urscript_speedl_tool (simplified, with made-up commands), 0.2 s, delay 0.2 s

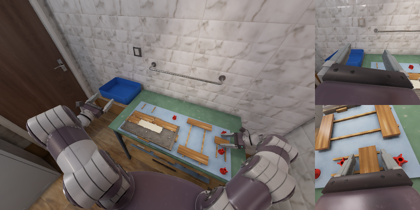R 469 709 363, -71 62 33, 42 0 91, 74. L -327 424 491, 34 -7 94, 92 21 -32, 94. Base. Camera 757, 0 70 72, 100 0 0

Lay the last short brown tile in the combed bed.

right: speedl(in_tool([0.001, -0.003, 0.003, 0.01, 0.01, 0.00]), a=5)
right: rq_move(162)
left: speedl(in_tool([0.000, 0.000, 0.000, 0.00, 0.00, 0.00]), a=5)
left: rq_move(0)
set_base([0.000, 0.000, 0.00])
